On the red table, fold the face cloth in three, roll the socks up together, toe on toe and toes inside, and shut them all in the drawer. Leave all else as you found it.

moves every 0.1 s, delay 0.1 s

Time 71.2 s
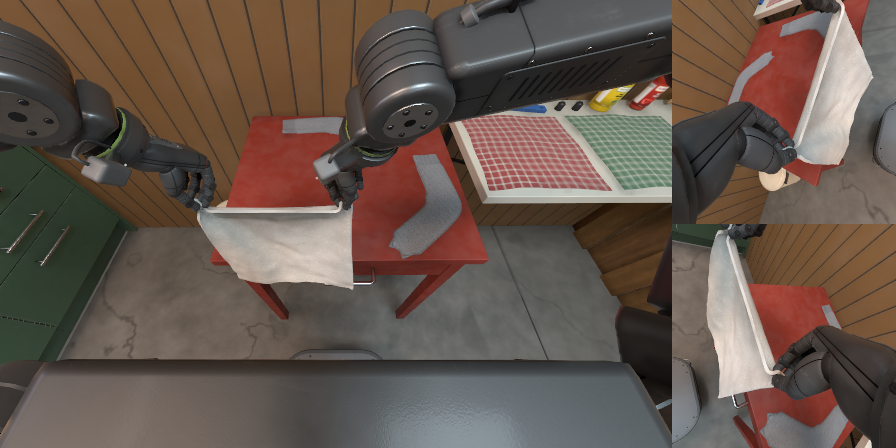C557 R500580309514597480444525579000t513534603i518546605m503546604r490541602l477543592e583519298 L444580308486597480445475420001t515464603i518452605m503450606r489457602l477456592e373536259 E500557

R502530557511501508500e506527509 L499529557512499493500
R502530563512502508500e505529510 L499529563512498493500
R502532565511503507500e502530511 L499531564512497493500
R503533564511504506500e497531512 L499533564511496494500
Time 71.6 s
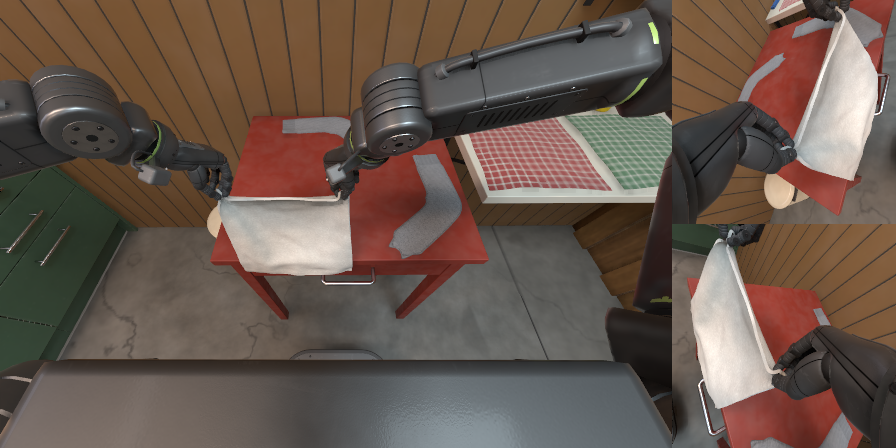C557 R500590324507599489443513581000t513534603i518546605m503546604r490541602l477543592e584527301 L444590324493599489444487418001t515464603i518452605m503450606r489457602l477456592e374538264 E500557

R503535564510505505500e494531513 L499535563510495495500
R503536563510506505500e489533514 L499535563509494496500
R502537563509506505500e486532514 L500536563509494496500
R502538563509506505500 L500537563509494496500
